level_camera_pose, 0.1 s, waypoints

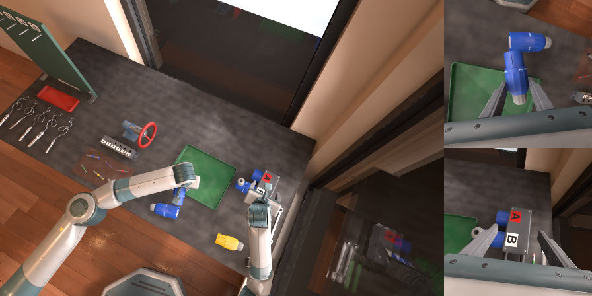R 198 1062 265, 26 80 54, 89 2 -45, 98. L -172 1088 280, -20 98 7, -98 -20 8, 51. Camera 1199, 1 92 40, 100 -1 0
R549766316526580554589502455098 L457772320480598507402480508051

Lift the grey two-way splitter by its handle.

R549769314526581552589501454098 L456772321481598507402481502041
